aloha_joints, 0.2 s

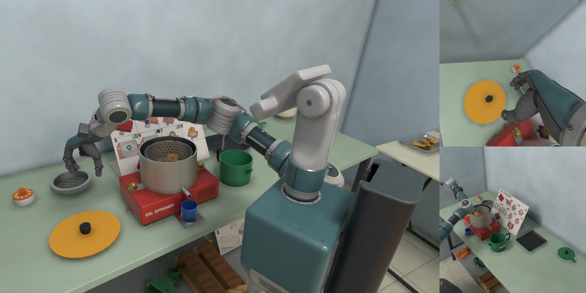R joints 106 7 -84 75 76 -76 48, 601 158 1030, 0 0 -100, 92 39 0, 61, tips 15 8 125, 24 85 126, 6 84 126, -10 41 66, -21 39 60. Torso joints 564. Base. Camera -97 503 1488, 52 -72 -46, -79 -60 6
[1.843, 0.116, -1.461, 1.313, 1.327, -1.331, 0.840, 0.63, 0.015, 0.008, 0.125, 0.024, 0.085, 0.126, 0.006, 0.084, 0.126, -0.010, 0.041, 0.066, -0.021, 0.039, 0.060, 0.564, 0.000, 0.000, 0.000]

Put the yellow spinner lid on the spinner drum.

[1.815, 0.070, -1.521, 1.298, 1.236, -1.357, 1.032, 0.57, 0.015, 0.012, 0.125, 0.024, 0.081, 0.126, 0.006, 0.080, 0.126, -0.010, 0.041, 0.066, -0.021, 0.039, 0.059, 0.564, 0.000, 0.000, 0.000]
